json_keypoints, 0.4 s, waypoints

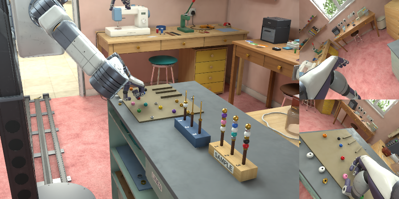R 406 -129 32, 0 0 -100, 96 28 0, 15, tips 17 26 106, 18 68 107, 6 44 74, -10 40 66, -21 39 60. L 500 375 385, 0 0 -100, -96 -29 0, 96, tips 15 12 123, 21 -106 124, 4 -106 125, -13 -107 122, -28 -104 102. Base. Camera -22 -1452 591, 33 87 -37, 93 -36 0
{"right": {"points": [405.6, -128.5, 151.8, 389.3, -133.5, 31.8, 422.6, -123.7, 31.8], "thumb": [17.5, 26.1, 106.1], "index": [17.6, 67.8, 107.5], "middle": [6.4, 43.6, 74.0], "ring": [-9.5, 40.4, 65.8], "little": [-21.1, 39.3, 59.6]}, "left": {"points": [500.2, 374.9, 504.8, 444.5, 358.1, 384.9, 555.6, 391.5, 384.7], "thumb": [15.0, 12.0, 123.1], "index": [21.1, -105.7, 124.2], "middle": [4.0, -106.2, 125.3], "ring": [-12.6, -106.9, 121.5], "little": [-28.2, -104.4, 102.2]}, "base": [0.0, 0.0, 0.000]}

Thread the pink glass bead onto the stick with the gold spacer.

{"right": {"points": [405.6, -128.4, 122.3, 389.3, -133.3, 2.3, 422.6, -123.5, 2.3], "thumb": [17.4, 26.0, 106.1], "middle": [6.4, 43.7, 73.4], "ring": [-9.6, 40.4, 65.1], "little": [-20.9, 39.3, 59.7]}, "left": {"points": [500.3, 374.9, 504.9, 444.6, 358.1, 385.0, 555.7, 391.5, 384.8]}, "base": [0.0, 0.2, 0.000]}
